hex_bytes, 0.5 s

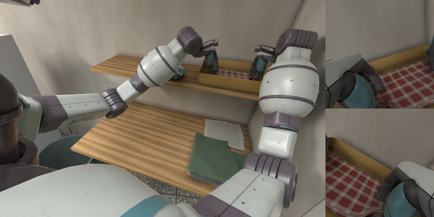R 454 290 707, -1 97 23, 30 -22 93, 32, tips 21 32 153, 30 84 155, 6 84 154. L 272 288 774, 44 90 5, -40 25 -88, 32, tips 21 -32 153, 30 -85 155, 6 -84 155. Base. Camera 1504, 1 57 82, 100 -2 0

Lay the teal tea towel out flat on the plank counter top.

8167B17178CF800812AE77FE7D97FF80181880680082080186B84872D73A81A7AAB1380A8167FF8017E78007FF7DB800800800800
